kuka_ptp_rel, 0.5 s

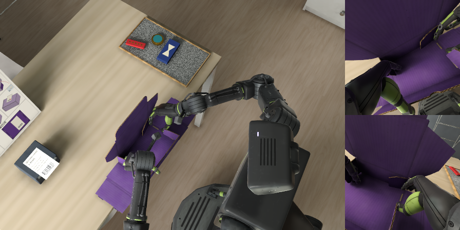R joints 25 48 -42 122 31 -64 69, 450 -147 814, 5 41 -91, 99 -10 1, 47, tips 15 27 124, 17 83 127, 1 96 125, -13 97 122, -27 96 107. L joints 51 23 -61 107 45 -96 68, 420 26 818, -36 -12 -93, -93 4 36, 96, tips 13 18 120, 21 -104 125, 3 -104 124, -17 -105 120, -28 -101 104. Torso joints 372. Base. Camera 159 423 2306, 16 -39 -91, -89 -46 4

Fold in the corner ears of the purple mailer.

R: PTP_REL {A1 -0.61, A2 -0.73, A3 -0.38, A4 1.46, A5 -1.63, A6 -1.27, A7 1.18}
R: GRIP(82.7)
R: SET_thumb({thumb_x 0.5, thumb_y -1.2, thumb_z 0.4})
R: SET_index({index_x 0.0, index_y 1.1, index_z 0.1})
R: SET_middle({middle_x -0.1, middle_y 0.9, middle_z 0.4})
L: PTP_REL {A1 0.03, A2 -0.08, A3 -0.04, A4 -0.03, A5 -0.03, A6 -0.05, A7 0.05}
